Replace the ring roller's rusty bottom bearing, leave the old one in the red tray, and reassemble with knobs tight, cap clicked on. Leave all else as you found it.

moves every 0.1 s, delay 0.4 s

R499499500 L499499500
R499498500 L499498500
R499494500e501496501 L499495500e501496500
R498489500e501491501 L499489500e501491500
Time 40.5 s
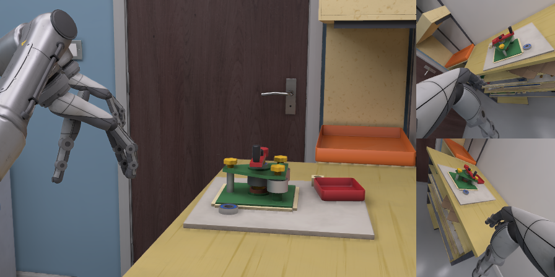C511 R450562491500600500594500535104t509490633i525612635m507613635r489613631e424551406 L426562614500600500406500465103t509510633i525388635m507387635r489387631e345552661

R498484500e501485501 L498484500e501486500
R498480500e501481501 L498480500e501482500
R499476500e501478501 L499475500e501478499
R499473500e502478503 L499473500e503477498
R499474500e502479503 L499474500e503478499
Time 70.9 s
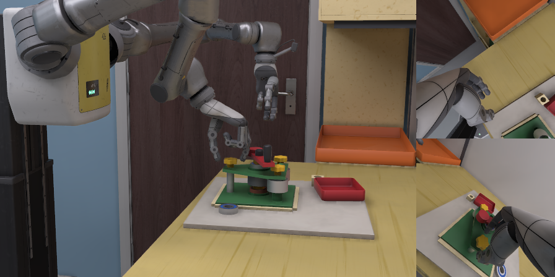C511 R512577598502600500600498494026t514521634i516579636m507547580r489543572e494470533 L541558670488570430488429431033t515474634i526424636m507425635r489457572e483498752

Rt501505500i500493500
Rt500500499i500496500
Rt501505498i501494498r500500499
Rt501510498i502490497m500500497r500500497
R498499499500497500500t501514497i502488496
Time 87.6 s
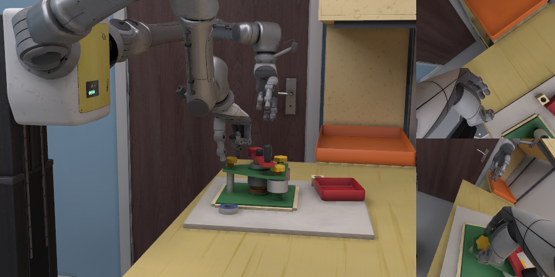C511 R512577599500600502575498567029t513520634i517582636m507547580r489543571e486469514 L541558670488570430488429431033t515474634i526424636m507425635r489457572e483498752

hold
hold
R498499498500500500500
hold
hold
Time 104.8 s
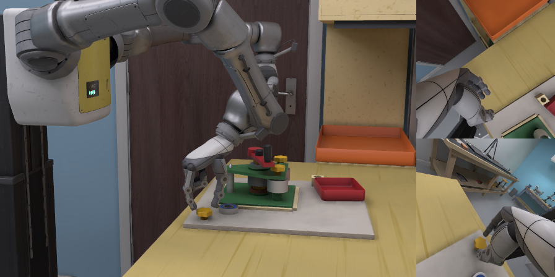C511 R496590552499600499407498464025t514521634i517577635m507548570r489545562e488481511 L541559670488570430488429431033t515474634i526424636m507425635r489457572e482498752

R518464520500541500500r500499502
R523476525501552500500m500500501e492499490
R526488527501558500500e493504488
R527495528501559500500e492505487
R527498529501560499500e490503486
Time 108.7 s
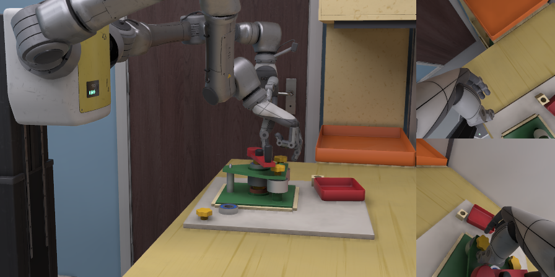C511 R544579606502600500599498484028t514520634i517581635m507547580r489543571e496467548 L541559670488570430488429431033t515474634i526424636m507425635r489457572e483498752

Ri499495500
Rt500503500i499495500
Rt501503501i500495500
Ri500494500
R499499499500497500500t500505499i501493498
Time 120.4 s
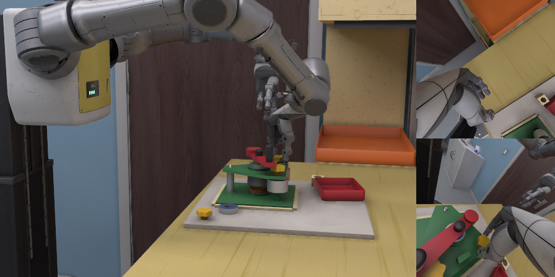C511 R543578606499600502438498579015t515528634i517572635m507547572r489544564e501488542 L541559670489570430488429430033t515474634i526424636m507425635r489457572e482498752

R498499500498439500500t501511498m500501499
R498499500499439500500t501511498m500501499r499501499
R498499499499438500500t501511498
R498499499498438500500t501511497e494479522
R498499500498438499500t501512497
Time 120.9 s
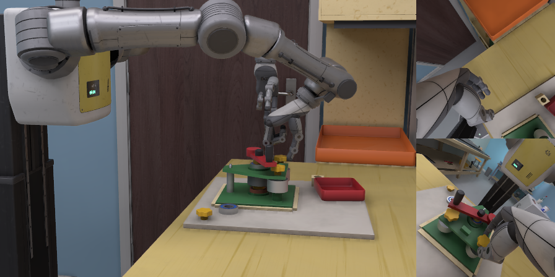C511 R544578606498600501402498481016t515528634i516572635m507548568r489546560e504499569 L541559670488570430488429431033t515474634i526424636m507425635r489457572e483498752

R498499500499439500500t501512497e494470501
R498499499499439500500t500512498
R499499500500438500500t500512498
R498499500500438500500t500513498e493467484
R498499499499438500500t500513497e496477472
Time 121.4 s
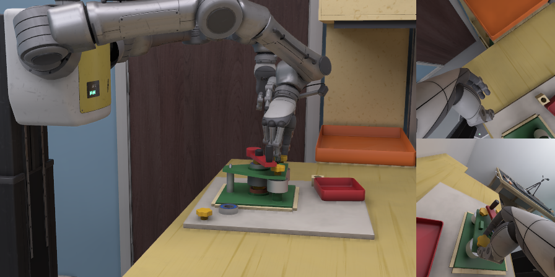C511 R544578605500600498472498404016t515527634i517571635m507549568r488546560e501485577 L541559670488570430488429431033t515474634i526424636m507425635r489457572e483498752

R498500499499439500500t500513497
R498500499500439500500t500512497
R498499499501439500500t500513497
R498499499501444500500t500513497
R498500499500453499500t500513497e495493469
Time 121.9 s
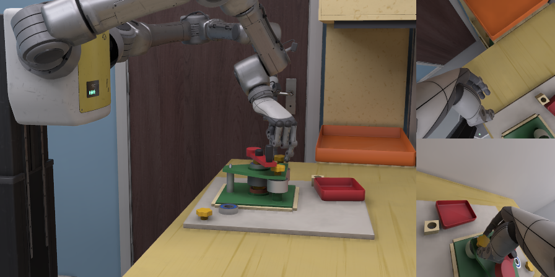C511 R544578606501600498573498432016t515527634i517571635m507549568r488546560e498470566 L541559670488570430488429431033t515474634i526424636m507425635r489457572e483498752

R498500499500471499500t500512497
Rt500512497
Rt500512497
Rt500512497
Rt500509498i501492498
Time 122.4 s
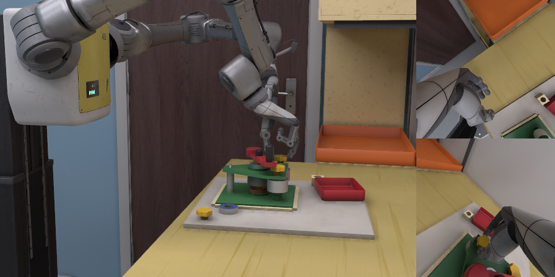C511 R544578606502600500600498509016t515528634i517571635m507549568r488546560e495464551 L541558670488570430488429431033t515474634i526424636m507425635r489457572e483498752

Rt500503500i500497500
R499499498500502500500t500499500i500501500
hold
R499499499500503500500t500499500i500501500
R498498499501504500500t500499500i500501500
R498497500501507500500t499497500i500503500
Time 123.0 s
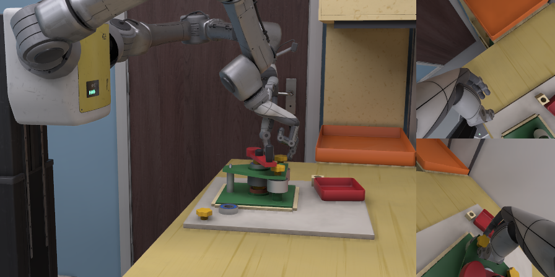C511 R544578606502600500599498512017t515527634i516572635m507549568r488546560e495463550 L541558670488570430488429431033t515474634i526424636m507425635r489457572e483498752

R498497500500521500500t499494500i500507500m500499504r500499503
R498497500499537500500t499494500i500508500m500499506r500499506
R498497500499550500500m500500506
R499498501500557499500m500500507r501499506e508519540
R499500500500559499500m500500506r501499505
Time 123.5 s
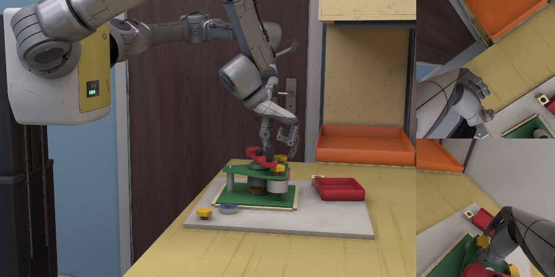C511 R544577606502600500600498495023t514523634i516576635m507548568r488546561e495463552 L541558669488570430488429430033t515474634i526424636m507425635r489457572e483498752

R499500499499560500500m500499505r501498505
R499500498500559501500
R499500499500559501500
R499500499500559500500
R498500499500559500500
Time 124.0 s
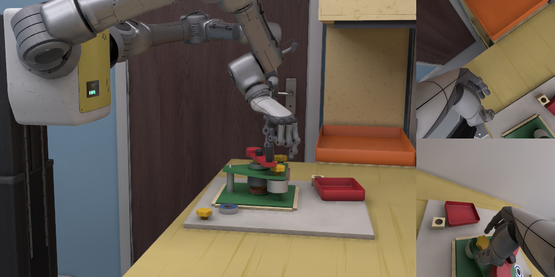C511 R544577606502600498551498414029t513519634i516582635m507547579r489544570e499473569 L541559670489570430488429431033t515474634i526424636m507425635r489457572e483498752

R498500499500560500500
R498500498500560500500
R498500498501559500500
R498500498501559500500
R498500497501559500500e504522474
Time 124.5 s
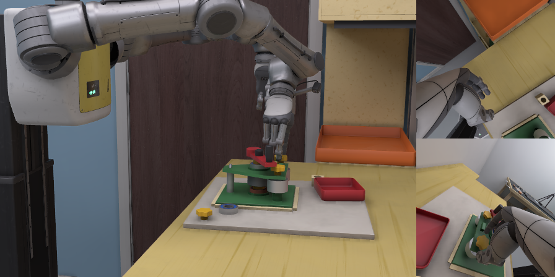C511 R544577606499600498450498414029t513519634i516582635m507547580r490543571e502493575 L541559670489570430488429431033t515474634i526424636m507425635r489457572e483498752

R497500497500559500500
R497499498501560500500
R497499498501560500500
R498498498501560500500
R498499499502560499500
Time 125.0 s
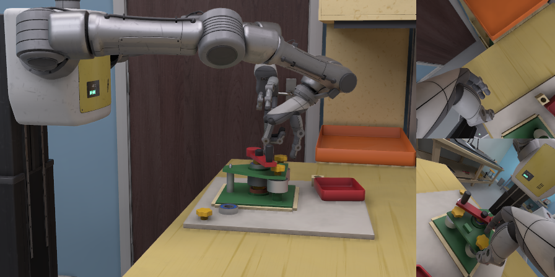C511 R544577606498600499400498491029t513519634i516582635m507547580r490543571e504505567 L541559670488570430488429431033t515474634i526424636m507425635r489457572e483498752

R498499499502560499500
R498498499502560499500e480481446
R498497500502560499500
R498498501502560499500
R498499502501560499500
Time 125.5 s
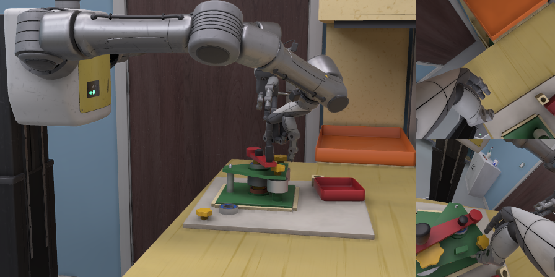C511 R544577606499600500453500588029t513519634i516582635m507547580r490543571e500501530 L541558670488570430488429431033t515474634i526424636m507425635r489457572e482498752

R497499503501560499500
R497497503502558499500e498421573
R500496501501557498500e496438582
R502497496498553498500e495462572
R500500492497547499500e497481555
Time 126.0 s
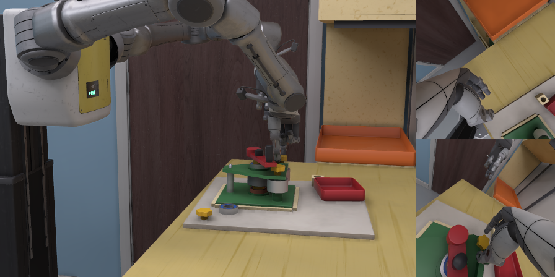C511 R543578607499600501555499583029t513519634i516582635m507547580r490543571e494474527 L541558669488570430488429430033t515474634i526424636m507425635r489457572e482498752

R498501493498530499500e499493533
R498500495e501499516
Re501501507
R499499499499500499500
R498500500499501499500t500502500i500499500
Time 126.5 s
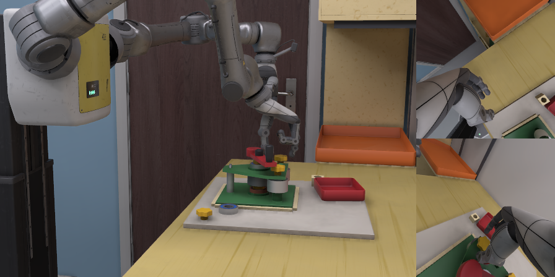C511 R543577607501600502599499515029t513519634i516582635m507547580r490543571e491455556 L541558670488570430488429431033t515474634i526424636m507425635r489457572e483498752

R499501500499510499500t501505500i500495500e502504508
R500503499500518499500t501505500e504508510
R500503499500516500500t501505500i500495500e505509507
Rt501504500i500495500e504506501
Rt501504500i500495500
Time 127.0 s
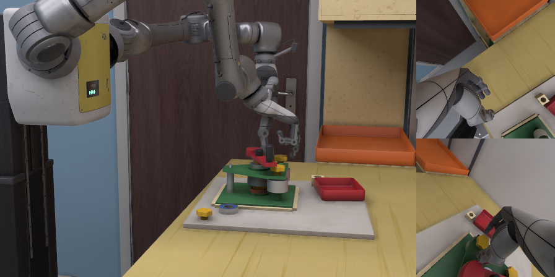C511 R544577606502600500600498508027t514521634i516580635m507547580r490543571e491455559 L541559670488570430488429431033t515474634i526424636m507425635r489457572e483498752

Rt501504500i500495500
Rt500499500i500495500
Rt500499500i500495500
Rt500504499i500496499
R498499499500498500500t501510498i501493498m500500498r500501498
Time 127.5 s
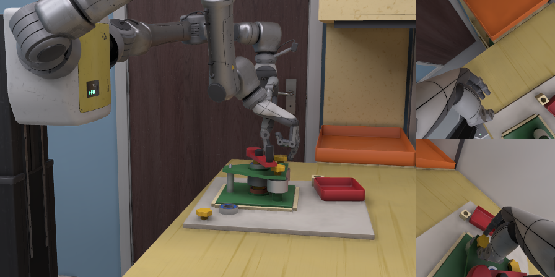C511 R544578606502600500600498494017t515527634i517573635m507547580r490543571e492457560 L541558670488570430488429431033t515474634i526424636m507425635r489457572e483498752

R498499500500483500500t501513497i501489496m500500496r500500497e501504482
R498499500500464500500t501512498i502489497r500500497
R498499500501450500500t501512498i502488497m500500497r500500497
R498499500501442501500t501512497i502489497m500500497r500500497
R498499500501439501500t501512497m500500497r500500497
R498499500501439500500t501512497m500500497r500500497
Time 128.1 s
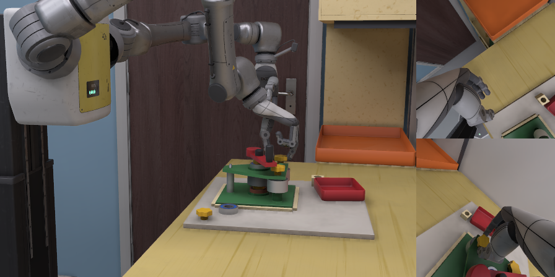C511 R544578607502600500599498510015t515528634i516571635m507547577r490543569e493459552 L541559670488570430488429431033t515474634i526424636m507425635r489457572e483498752

R498499499501439500500t501513497m500500497r500501497
R498499499501439501500t501513497m500500497r500501497e511550491
R499499499501440502500t501513497m500500497
R499499499501439501500t501513497m500501497r499501498
R498499500500439501500t500512497
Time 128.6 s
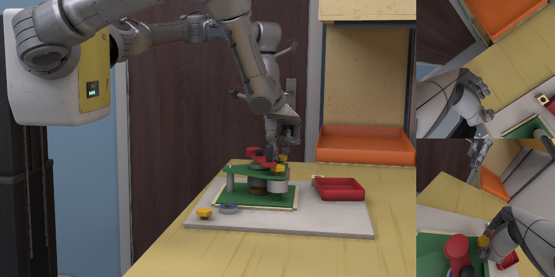C511 R544578607502600500541499591015t515527634i517570635m507547572r490543564e494478526 L541558670489570430488429430033t515474634i526424636m507425635r489457572e482498752

R498499500500439501500t500511498m500501499r500501499
R498499500499439501500t500510498r500502499
R498499500499439501500t500510498
R498499501499439501500t500511497e505519570
R498499501499439501500t500511497
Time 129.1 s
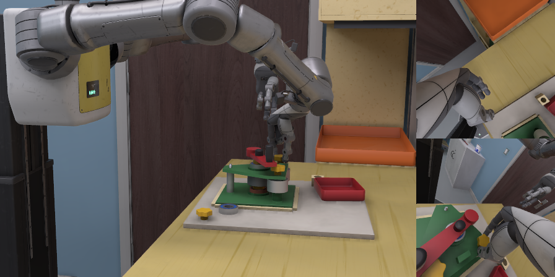C511 R543578606500600501438499579015t515529634i516571635m507548568r489545561e502495541 L541559670489570430488429430033t515474634i526424636m507425635r489457572e482498752

R498499501498439500500t500511497
R498499500498439500500t500511498i502488497
R498499500499438500500t500511498e493474535
R498499500499438500500t500512497e493469522
R498499500499439499500t500512497
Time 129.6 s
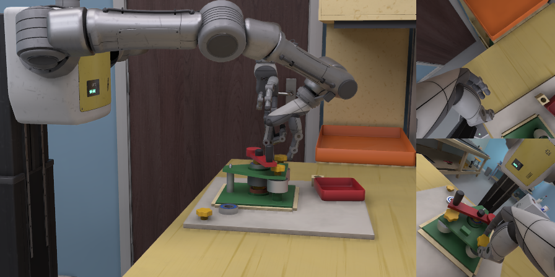C511 R544578606498600501402498481015t515528634i516571635m507548568r489547560e504500570 L541559670488570430488429431033t515474634i526424636m507425635r489457572e483497752

R499499500499439500500t500512497e494469498
R498499500499439500500t500512497
R498499500500439500500t500513497i501490497e495471485
R498499500500439500500t500513497e496475476
R499499500500439500500t500513497
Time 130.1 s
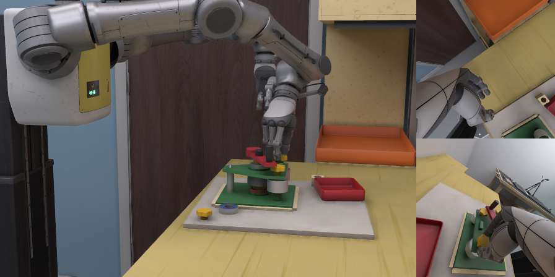C511 R544578606500600498472498404015t515528634i517570635m507548568r489547560e500483577 L541558670488570430488429431033t515474634i526424636m507425635r489457572e483498752

R498499500500440500500t500513497
R498499500501440500500t500513497
R498499500501445500500t500513497
R498499500501453500500t500513498i502490498e494490468
R498499499501471500500t500513498
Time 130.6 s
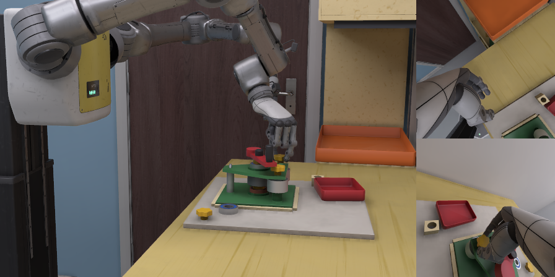C511 R544578606502600498574497432016t515527634i516570635m507548568r489547560e497468565 L541558670488570430488429431033t515474634i526424636m507425635r489457572e483498752

R498499499501489500500t500512497
R499500500501498500500t500512497i501489497
Rt500511497
Rt500509498i501491498
R499499499501502500500t500504499i501497499
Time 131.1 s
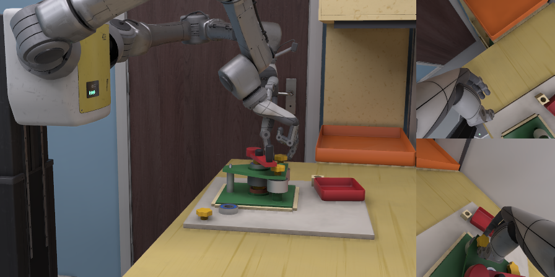C511 R544578606503600499600498504015t515528634i517571635m507548568r489547560e495463552 L541558670488570430488429431033t515474634i526424636m507425635r489457572e483498752

Rt500501500i500501500
R498499499500503500500t500499500i500501500
R498499499500503500500i500501500
R498499499500503500500t500499500i500501500
R498498499500506500500t499498500i500503500
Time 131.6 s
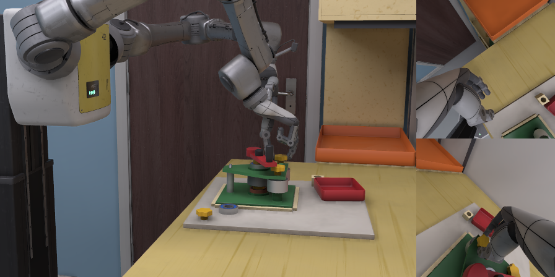C511 R544578606502600500600498503016t515527634i517571635m507548568r489547560e495463552 L541559670488570430488429431033t515474634i526424636m507425635r489457572e483498752

R498497500500520500500t499495500i500507500m500499503r500499503
R499497500500537500500t499493500i500509500m500499506r500499505
R499498501500549500500m499498508r500499506
R499499500500556500500i500503500m499500507r500499506
R499500500499559500500m499500506r500499505
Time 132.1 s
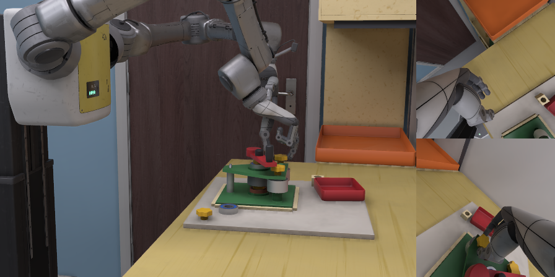C511 R544577606502600500600498494020t514525634i517575635m507548568r489547560e495463555 L541559670488570430488429431033t515474634i526424636m507425635r489457572e483498752

R499500499499560500500r500498504e509533532
R498500499500560500500
R498499498500559500500
R498500498500559500500r500500501
R499500499500559500500
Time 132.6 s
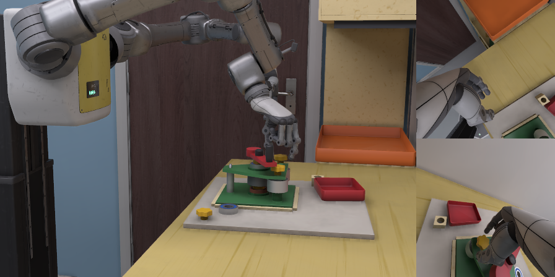C511 R544577606501600498555498416029t513519634i517582635m506547579r489545569e499474571 L541559670489570430488429431033t515474634i526424636m507425635r489457572e483498752

R499500499500559500500
R498500498500559500500
R498500498501559500500
R498500497501559500500
R498500497501560500500e503519469
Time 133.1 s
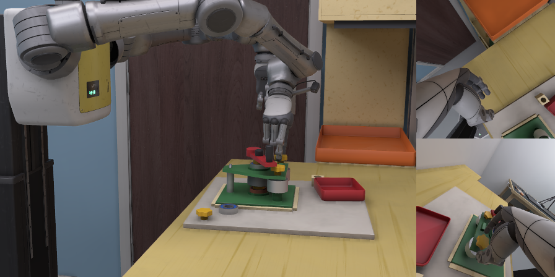C511 R544577606499600498453498412030t513519634i517582635m506547580r489544571e502494575 L541559670489570430488429430033t515474634i526424636m507425635r489457572e483498752

R497500497500560500500
R497499498501560499500
R497499498501559499500
R498498498502560500500
R498498499502560500500
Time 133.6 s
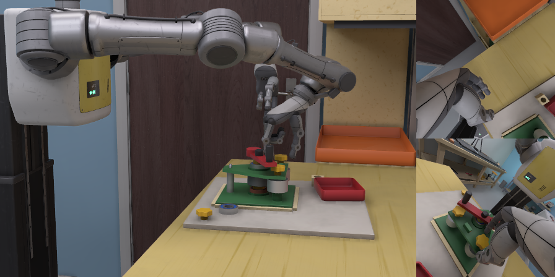C511 R544577606498600499400498499030t513519634i517582635m506547580r489544571e504505561 L541558670488570430488429431033t515474634i526424636m507425635r489457572e483497752

R498498499502560499500
R497498500502560499500
R498498500502560499500e482467466
R498499500501560499500
R498499502501560499500
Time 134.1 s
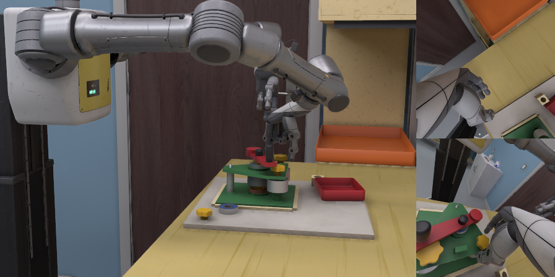C511 R544577606499600500450500587030t513519634i517582635m506547580r489544571e499499528 L541558670488570430488429431033t515474634i526424636m507425635r489457572e482497752

R497498503501559499500
R498497502501558499500e497427578
R500496500500558498500e495446581
R501498495498554498500e496469568
R500500492497548498500e498486551
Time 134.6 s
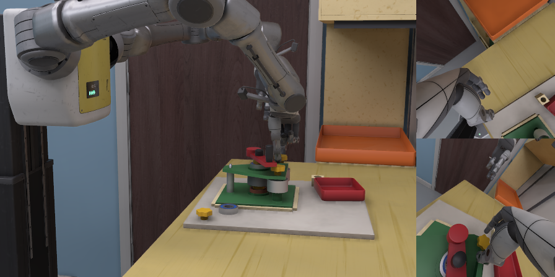C511 R543578607500600501552499585030t513519634i517582635m506547580r489544571e494471530 L541558670488570430488429431033t515474634i526424636m507425635r489457572e482498752

R499500493498531498500e500496531
R497501496498513499500e501500515
hold
hold
R499500499t500501500i499499500
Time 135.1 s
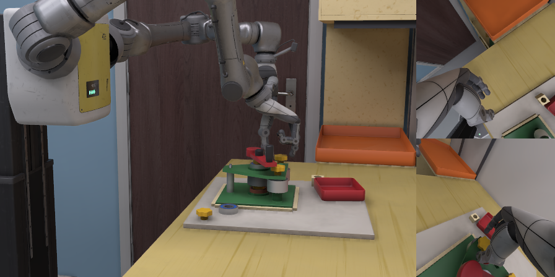C511 R544577607501600501600499509029t513519634i517582635m506547580r489544571e491455558 L541559670488570430488429431033t515474634i526424636m507425635r489457572e483498752

R500501499t501505500i500496500e503507496
R500501499500501499500i500495500
Rt501505500i500495500
Rt501504500i500495500
Rt501504500i500495500
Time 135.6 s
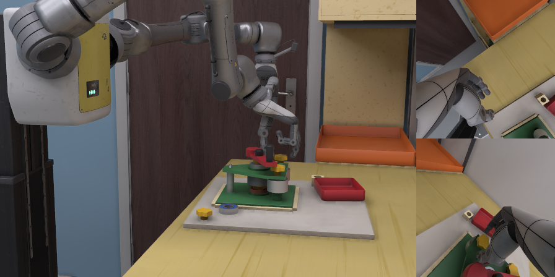C511 R544577606502600500600498504028t514520634i516582635m506547580r489544571e492456559 L541559670488570430488429431033t515474634i526424636m507425635r489457572e483498752

Rt501504500i500495500
Rt501504500i500495500
Rt500500499i500494500
R499499499500497500500t500501500i499499500
R499499500500481500500t500506499i500495499r500500499
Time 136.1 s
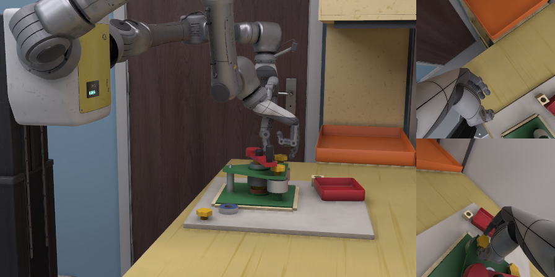C511 R544578606502600500600498503018t515527634i517575636m506547580r489544571e492456558 L541558670488570430488429431033t515474634i526424636m507425635r489457572e483498752

R498499500500462500500t501511498i501491497m500500497r500500497
R498499499501448500500t501513497i502488497
R498499499501442501500t501513497m500500496r500500497
R498499498500439501500t501513497m500500497r500500497
R499499498500438500500t501513497m500500497r500500497
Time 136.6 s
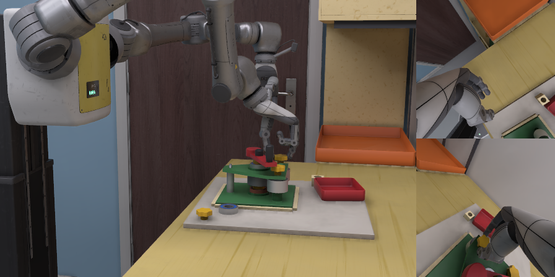C511 R544577607502600500598498521016t515528634i516572636m506547580r489544571e493459548 L541559670488570430488429431033t515474634i526424636m507425635r489457572e483498752

R499499498501439500500t501514497m500500497r500500497e509555478
R499500498501439501500t501514497m500500497r500501497
R500500498501439501500t502514497m500500497r500501497
R500500499500438501500t501514497m500500497r500501497
R499500499500438501500t501514497m500500497r500501497
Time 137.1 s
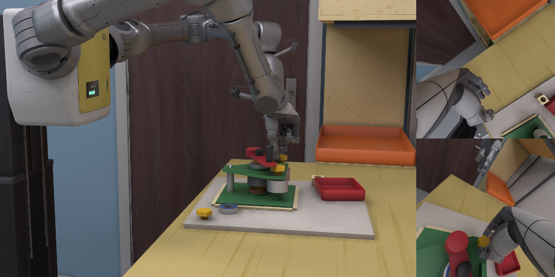C511 R543577607502600500531499595015t515527634i517570635m506547574r489544566e495480525 L541558670489570430488429430033t515474634i526424636m507425635r489457572e482498752

R499499500499439501500t501513497i501489497m500501498e517526565
R499500500499439501500t501513497m500501498r500501499
R499499501499438501500t501513497m500502499
R498499501499438501500t501513497
R498499501498438500500t501512497e498503560
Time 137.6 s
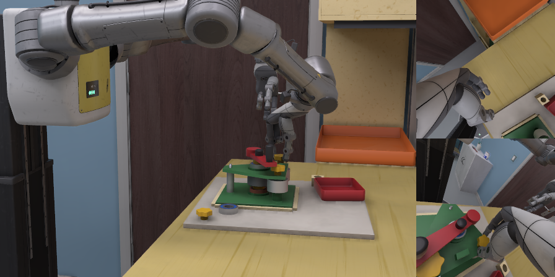C511 R543578606500600502430499571014t515528634i517571636m507547569r489545561e503496544 L541559670489571430488429430033t515474634i526424636m507425635r489457572e482498752

R498499501498439500500t501513497
R497499501498438500500t501513497
R497500501499438500500t501512497
R497500500499438500500t501513497
R497499500499438500500t501512497e495470504
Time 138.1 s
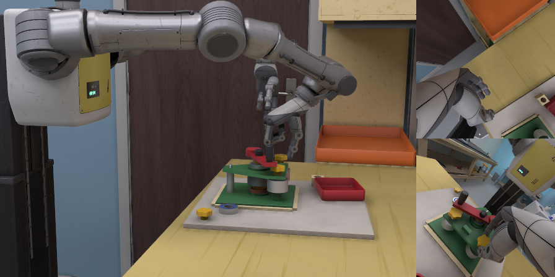C511 R544577605499600500405499470015t515529634i517571636m507549568r489546560e503498572 L541558670488570430488429431033t515474634i526424636m507425635r489457572e483498752

R497499500499438500500t501513497
R498500500499438500500t501513497
R497499500499438500500t501513497
R497499499499439501500t501513497e496477473
R497500499499439501500t501513497
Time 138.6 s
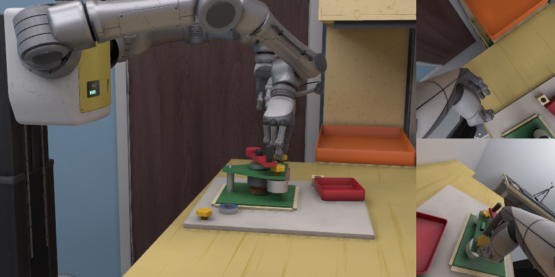C511 R544578606500600498483498401015t515529634i517571635m507549568r489546560e500481576 L541559670488570430488429431033t515474634i526424636m507425635r489457572e483498752

R498500499500439500500t501513497
R497499499500439500500t501513497
R497500499500444500500t501513497
R498500498500453500500t501513497
R498500498501471500500t500513497
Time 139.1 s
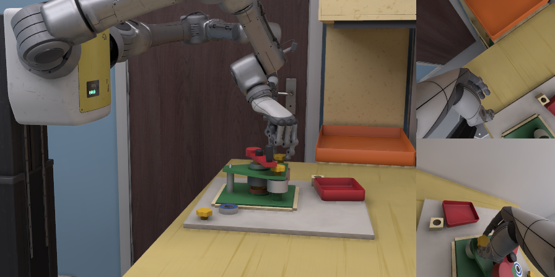C511 R544577606502600498580498440015t515529634i517571635m507549568r489546560e497466563 L541559670488570430488429431033t515474634i526424636m507425635r489457572e483498752

Rt500513497
Rt500513497
Rt500513497
Rt501510498i501491498
R499499498500501500500t500503499i500497499
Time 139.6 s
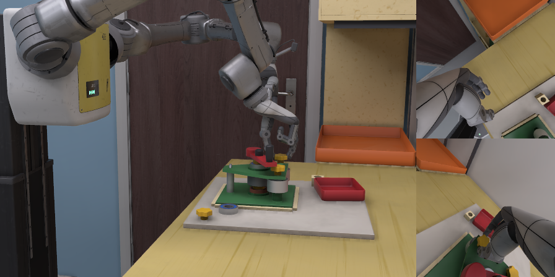C511 R544577607502600500599498513015t515529634i517571635m507549568r489546560e495463549 L541558670488570430488429431033t515474634i526424636m507425635r489457572e483498752

R499499498500502500500t500499500i500501500
R499499498500502500500
R498499498500503500500i500501500
R498499499500504500500t500499500i500501500
R498499500500507499500t499497500i500503500
